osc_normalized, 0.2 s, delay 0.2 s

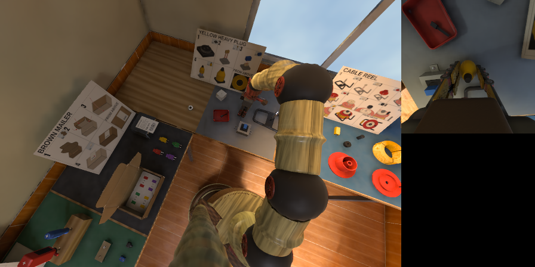R 567 360 821, 0 0 -100, 97 26 0, 42. Base. Camera 21 234 1720, 27 24 -93, 66 -75 0

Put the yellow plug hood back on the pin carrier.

[-0.108, -0.088, 0.121, -0.005, -0.056, 0.499, 0.50, 0.000, 0.000, 0.000]
